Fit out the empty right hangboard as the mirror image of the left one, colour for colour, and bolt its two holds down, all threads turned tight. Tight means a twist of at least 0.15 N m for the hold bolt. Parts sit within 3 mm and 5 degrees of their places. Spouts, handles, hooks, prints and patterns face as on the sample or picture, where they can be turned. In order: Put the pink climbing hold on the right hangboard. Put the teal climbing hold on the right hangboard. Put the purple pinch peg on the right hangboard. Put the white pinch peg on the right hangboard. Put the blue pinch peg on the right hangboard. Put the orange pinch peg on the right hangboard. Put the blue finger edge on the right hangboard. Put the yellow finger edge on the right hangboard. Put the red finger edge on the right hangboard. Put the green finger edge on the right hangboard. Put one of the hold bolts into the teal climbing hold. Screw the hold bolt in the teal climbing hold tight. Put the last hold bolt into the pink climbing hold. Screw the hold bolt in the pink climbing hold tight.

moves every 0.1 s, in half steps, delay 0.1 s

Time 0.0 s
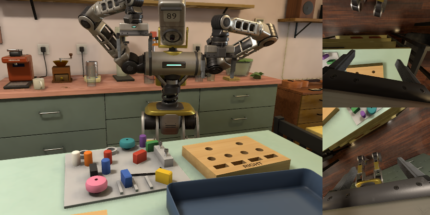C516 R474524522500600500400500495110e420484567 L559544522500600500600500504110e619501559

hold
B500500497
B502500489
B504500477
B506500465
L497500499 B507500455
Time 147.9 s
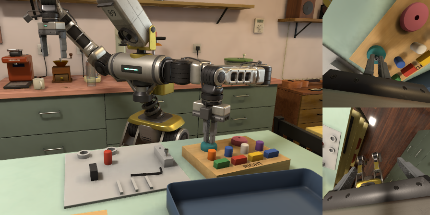C516 R395524517500600500418500557110e380484586 L540586454500600500577500437021e594538502

hold
L500500500500492500500
L500500500500456500500
L500500500500416500500e502502499
L500500500500396500500
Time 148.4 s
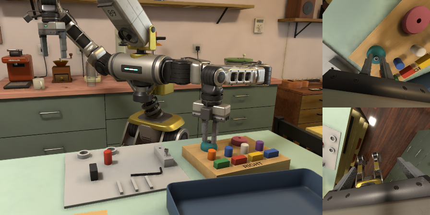C516 R395524517500600500418500557110e380484586 L540586454500600500590500456021e594538502

L500500500500392500500
L500500500500392500500e502502499
L500500500500392500500
L500500500500392500500
L500500500500394500500
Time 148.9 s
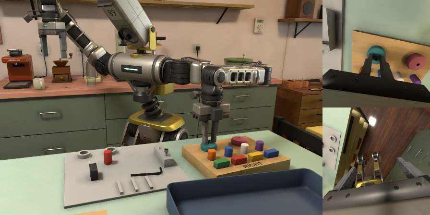C516 R395524517500600500418500557110e380484586 L540587454500600500585499552021e594537501

L500500500500394500500e503504501
L500500500500392500500
L500500500500392500500
L500500500500392500500
L500500500500392500500e500500500
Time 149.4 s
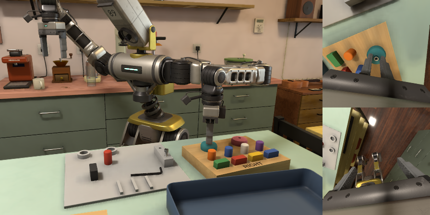C516 R395524517500600500418500557110e380484586 L540586454500600500512499599021e594537501

L500500500500392500500
L500500500500392500500
L500500500500392500500e500500500
L500500500500394500500
L500500500499394498500
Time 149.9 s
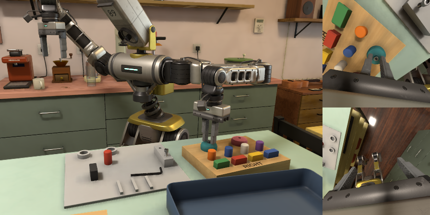C516 R395524517500600500418500557110e380484586 L540586454500600500422499563021e594536502

L500500500499392498500e499498498
L500500500500392500500
L500500500501392502500
L500500500500392500500e499500498
L500500500500392500500
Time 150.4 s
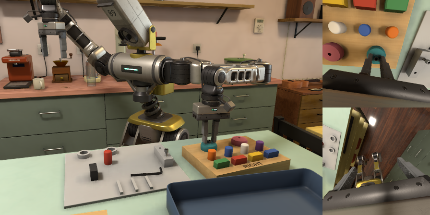C516 R395524517500600500418500557110e380484586 L540586454500600500409500459021e594536502

L500500500500394500500
L500500500500394500500e499502498
L500500500500400500500
L500500500500436500500
hold
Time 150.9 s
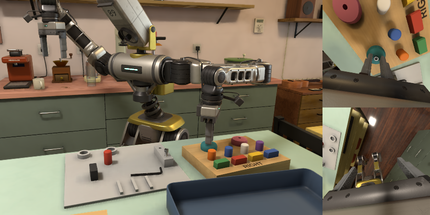C516 R395524517500600500418500557110e380484586 L540587454500600500480500402021e594535502

hold
hold
L500500500500500500479
hold
hold
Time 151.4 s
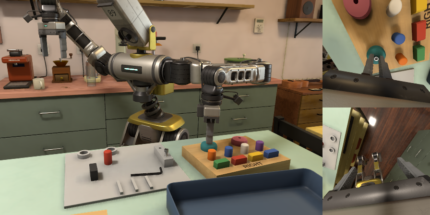C516 R395524518500600500418500557110e380484586 L540586454500600500484500401010e594535502

hold
L500500500500524500500
L500500500500568500500
L500500500500598500500e499506498
L500500500500608500500
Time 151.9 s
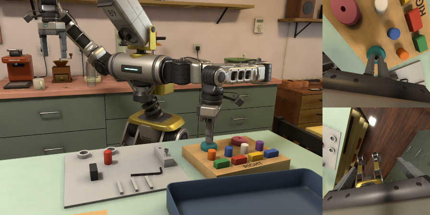C516 R395524517500600500418500557110e380485586 L540586454500600500444500417010e594536502

L500500500500608500500
L500500500500608500500
L500500500500608500500e498504496
L500500500500610500500
L500500500500610500500
